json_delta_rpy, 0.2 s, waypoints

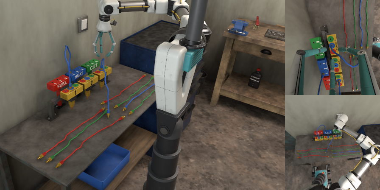R 593 -342 257, 6 0 -100, -75 66 -5, 46, tips 0 -30 199, 25 14 199, -25 15 199. Base. Camera -290 876 929, 38 -76 -53, -87 -49 8

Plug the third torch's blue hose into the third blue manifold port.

{"arm": {"position": {"x": -51.9, "y": 17.3, "z": 40.8}, "rotation": {"roll": 0.5, "pitch": -3.0, "yaw": -3.0}, "thumb": {"thumb_x": 0.0, "thumb_y": 1.0, "thumb_z": -0.1}, "index": {"index_x": 0.3, "index_y": 0.3, "index_z": 0.1}, "middle": {"middle_x": -0.3, "middle_y": 0.3, "middle_z": 0.1}}, "base": {"forward": -0.1, "left": 0.1, "turn_left": 0.0}}
